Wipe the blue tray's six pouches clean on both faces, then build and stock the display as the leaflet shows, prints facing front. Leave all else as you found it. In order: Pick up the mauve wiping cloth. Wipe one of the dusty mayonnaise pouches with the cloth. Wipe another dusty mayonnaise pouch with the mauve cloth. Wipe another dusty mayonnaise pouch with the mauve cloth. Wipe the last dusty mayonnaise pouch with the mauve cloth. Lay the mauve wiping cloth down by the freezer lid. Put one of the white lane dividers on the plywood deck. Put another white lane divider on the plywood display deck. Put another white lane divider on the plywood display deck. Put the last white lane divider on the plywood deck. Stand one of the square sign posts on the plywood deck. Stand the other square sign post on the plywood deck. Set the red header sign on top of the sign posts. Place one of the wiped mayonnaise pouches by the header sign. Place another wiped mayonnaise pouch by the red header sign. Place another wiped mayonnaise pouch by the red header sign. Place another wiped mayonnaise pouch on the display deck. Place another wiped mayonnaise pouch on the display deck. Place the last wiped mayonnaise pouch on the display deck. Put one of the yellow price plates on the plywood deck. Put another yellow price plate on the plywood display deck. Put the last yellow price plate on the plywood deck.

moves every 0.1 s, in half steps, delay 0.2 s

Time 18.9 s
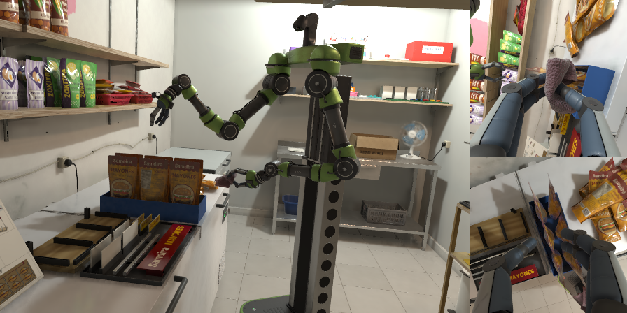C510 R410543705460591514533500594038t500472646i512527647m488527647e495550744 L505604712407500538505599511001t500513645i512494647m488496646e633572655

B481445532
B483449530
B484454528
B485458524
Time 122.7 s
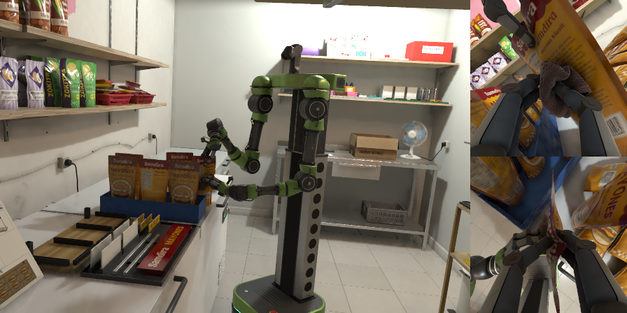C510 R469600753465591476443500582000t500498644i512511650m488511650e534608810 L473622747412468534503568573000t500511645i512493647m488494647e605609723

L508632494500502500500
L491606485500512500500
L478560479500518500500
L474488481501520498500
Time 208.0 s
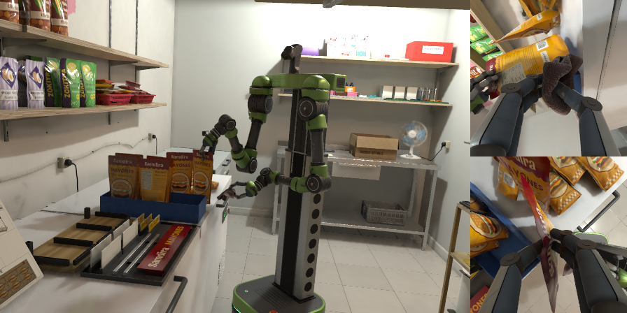C510 R467591749472591531573499568000t500496644i512511650m488509650e528604792 L506635753402507480515590458000t500511645i512493647m488495647e617607709

R483448476500482500500
R477412465499470502500
R472386449499458502500
R468380435499452502500
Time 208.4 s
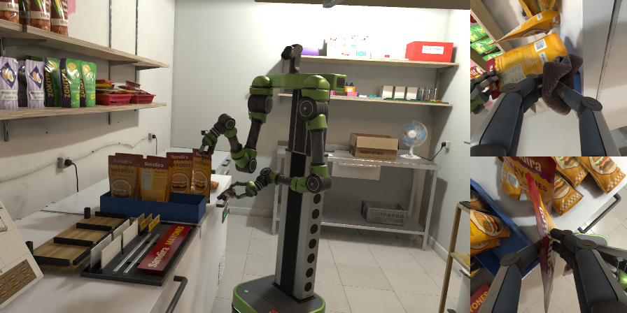C510 R465587747470591529568499573000t500495644i512511650m488509650e524602787 L506635753402507480515590458000t500511645i512493647m488495647e617607709

R464400418500450500500
R462428404500452500500
R465468391500460500500
R467502382499468502500
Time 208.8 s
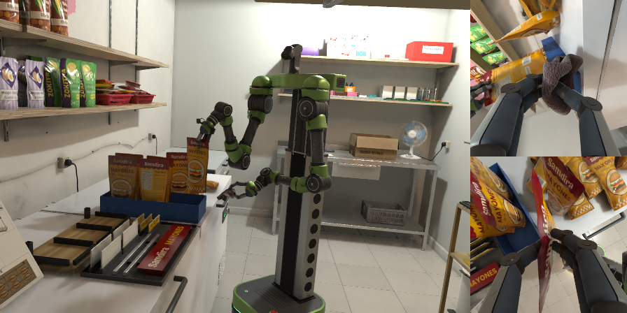C510 R459571735463591520547499588000t500496644i512511650m488509650e513593773 L506635753402507480515590458000t500511645i512493647m488495647e617607709

R474532380
R482550384499490502500
R488558395
R493560408
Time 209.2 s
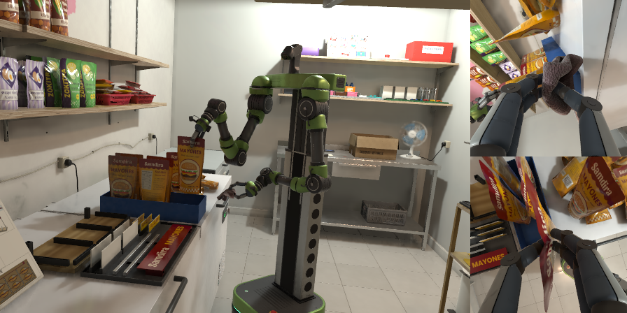C510 R452572716460591514531499595000t500496644i512511650m488509650e511589767 L506635753402507480515590458000t500511645i512493647m488495647e617607709

R494560425
R496558442
R499550460
R502538476
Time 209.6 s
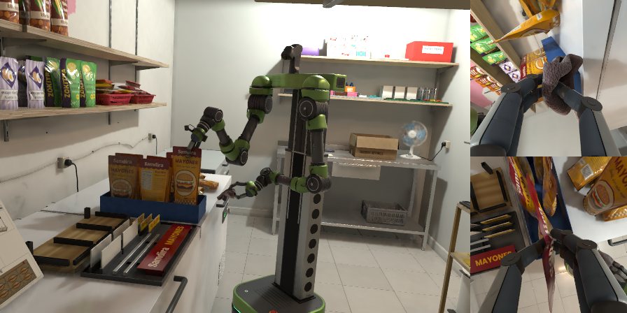C510 R450583700460591514530499595000t500496644i512511650m488509650e513588765 L506635752402507480515590458000t500511645i512493647m488495647e617607709

R503520487
hold
R503496500
R503494503
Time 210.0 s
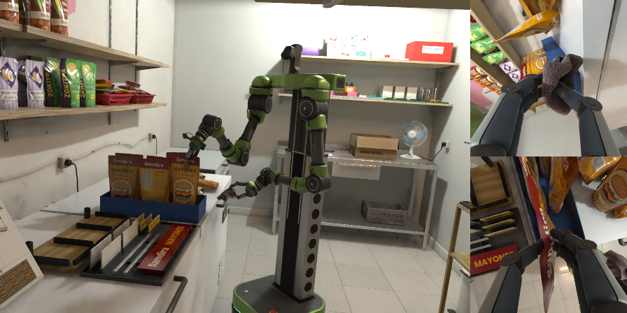C510 R450590696460591513530499595000t500496644i512510649m488509650e514589766 L506635753402507480515590458000t500511645i512493647m488495647e617607709

hold
Rt500514493
hold
hold
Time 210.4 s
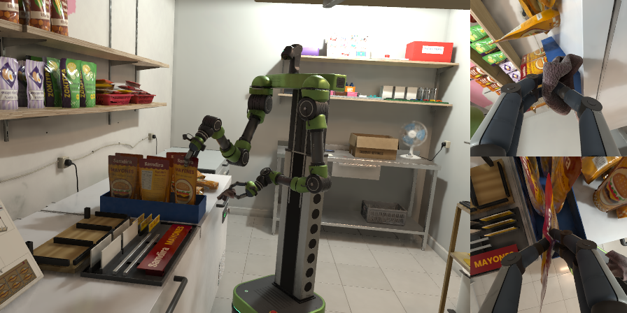C510 R450590696460591513530500595000t500499643i512510649m488509651e514589766 L506635753402507480515590458000t500511645i512493647m488495647e617607709

R503490503
hold
hold
R503490503500500500500
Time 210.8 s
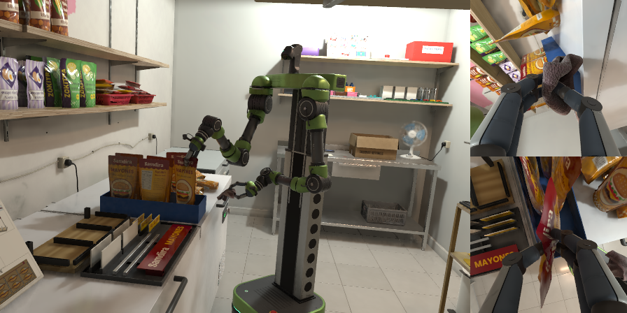C510 R450590696460591513530500595000t500500642i512511649m488510651e514589766 L506635753402507480515590458000t500511645i512493647m488495647e617607709

hold
hold
hold
hold
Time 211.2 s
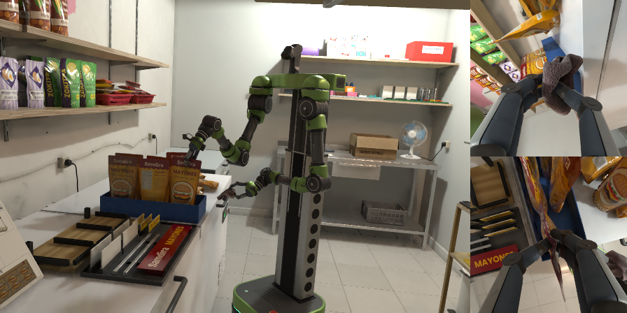C510 R450590696460591513530500595000t500500643i512511649m488510651e514589766 L506635753402507480515590458000t500511645i512493647m488495647e617607709

hold
hold
Rt500516491
R503492503
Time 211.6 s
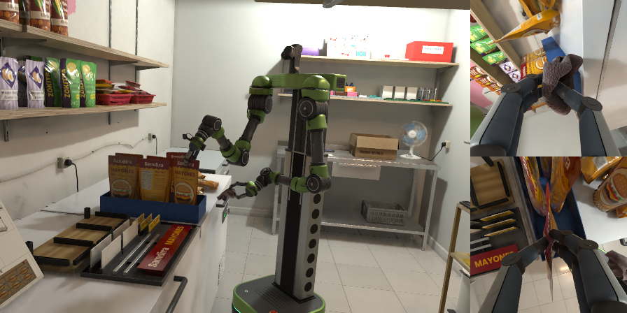C510 R450590696460591513530500595000t500496645i512509647m488508651e514589766 L506635753402507480515590458000t500511645i512493647m488495647e617607709

hold
hold
hold
hold
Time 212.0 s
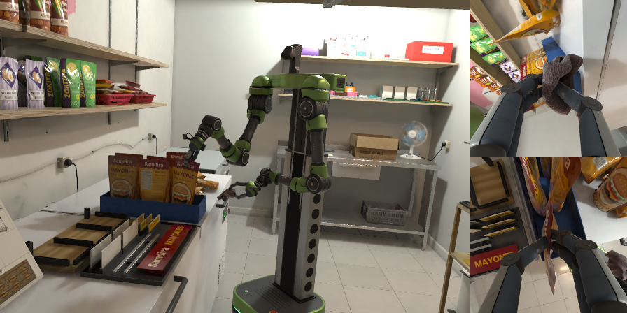C510 R450590696460591513530499595000t500493646i512507647m488507650e514589766 L506635753402507480515590458000t500511645i512493647m488495647e617607709

hold
hold
Rt500510496
hold
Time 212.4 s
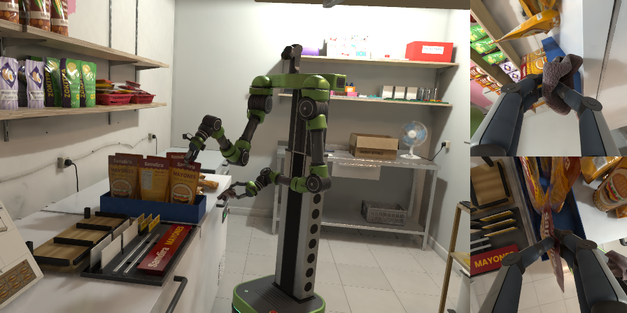C510 R450590696460591513530500595000t500503640i512511650m488511651e514589766 L506635753402507480515590458000t500511645i512493647m488495647e617607709

Rt500506498
hold
Rt500504500
hold
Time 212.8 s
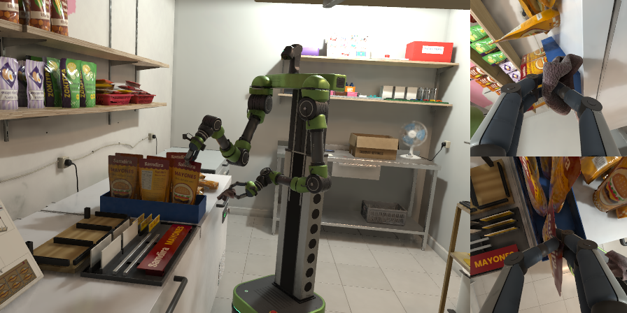C510 R450590696460591513530500595000t500507638i512512650m488514652e514589766 L506635753402507480515590458000t500511645i512493647m488495647e617607709

Rt500506498
hold
hold
hold
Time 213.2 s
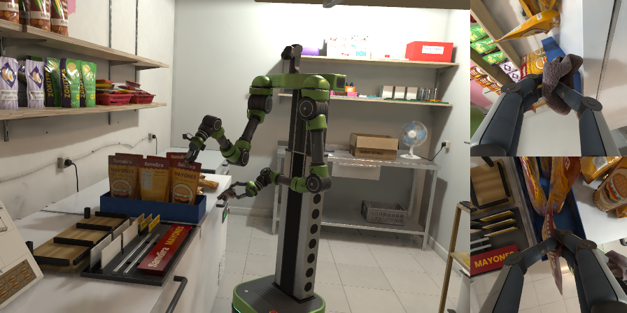C510 R450590696460591513530500595000t500504641i512510649m488512651e514589766 L506635753402507480515590458000t500511645i512493647m488495647e617607709

hold
hold
hold
hold
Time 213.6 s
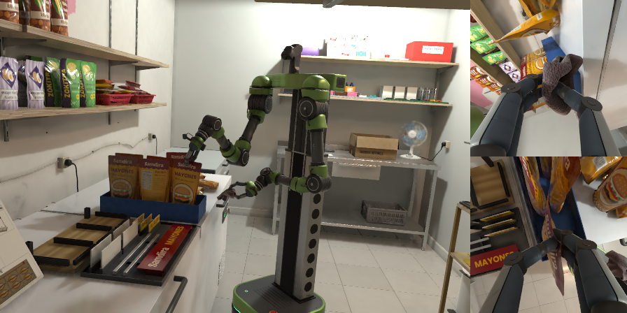C510 R450590696460591513530500595000t500505639i512511650m488513652e514589766 L506635753402507480515590458000t500511645i512493647m488495647e617607709

hold
hold
hold
hold
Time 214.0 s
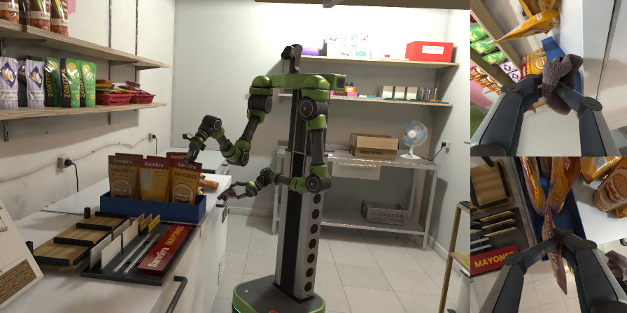C510 R450590696460591513530500595000t500504640i512511650m488513652e514589766 L506635753402507480515590458000t500511645i512493647m488495647e617607709

Rt500511494
hold
hold
hold
